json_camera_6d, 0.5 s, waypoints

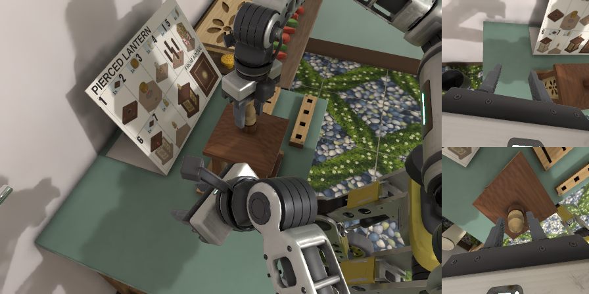R 59 -67 682, 1 60 80, 75 -54 39, 42. L -49 87 534, -56 11 82, 57 -67 48, 54. Base. Camera 746, -2 -60 -80
{"right": {"position": [0.059, -0.067, 0.682], "rotation": [-0.661, -0.595, 0.457, 0.750, -0.536, 0.387], "gripper": 0.042}, "left": {"position": [-0.049, 0.087, 0.534], "rotation": [-0.599, -0.738, -0.310, 0.573, -0.666, 0.478], "gripper": 0.054}, "base": [0.000, 0.000, 0.000]}

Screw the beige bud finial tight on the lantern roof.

{"right": {"position": [0.059, -0.067, 0.682], "rotation": [-0.972, 0.198, -0.127, -0.235, -0.779, 0.581], "gripper": 0.042}, "left": {"position": [-0.049, 0.087, 0.534], "rotation": [-0.599, -0.738, -0.310, 0.573, -0.666, 0.478], "gripper": 0.054}, "base": [0.000, 0.000, 0.000]}
